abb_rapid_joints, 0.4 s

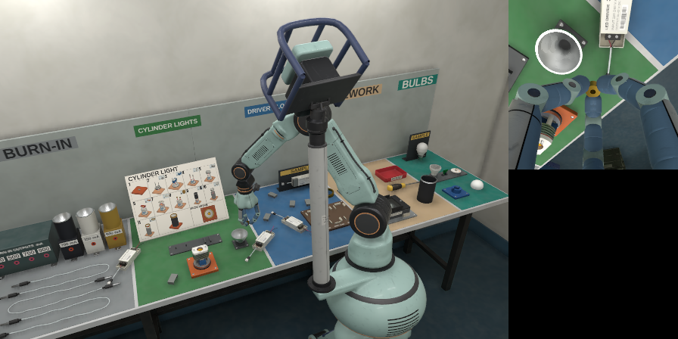R joints -45 24 108 -9 42 -140, 321 330 146, 1 0 -100, -98 -19 0, 9, tips 0 -13 146, 11 6 146, -11 6 146. Torso joints 278. Base. Camera -864 642 1082, 83 -25 -49, -31 -95 -5
MoveAbsJ [-45.0,24.3,108.2,-8.8,42.3,-139.7], vmax, fine, tool0;
g_MoveTo 9.5;
Set_thumb [0.0,-12.8,146.2];
Set_index [11.2,6.3,146.2];
Set_middle [-10.9,6.3,146.1];
Set_torso [277.8];
Set_base [0.0,0.0,0.0];

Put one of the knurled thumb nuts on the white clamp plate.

MoveAbsJ [-53.8,33.3,93.9,-8.8,47.8,-153.5], vmax, fine, tool0;
g_MoveTo 0.0;
Set_thumb [0.0,-5.1,142.5];
Set_index [1.3,1.1,141.2];
Set_middle [-1.1,0.4,140.4];
Set_base [0.0,0.1,0.0];
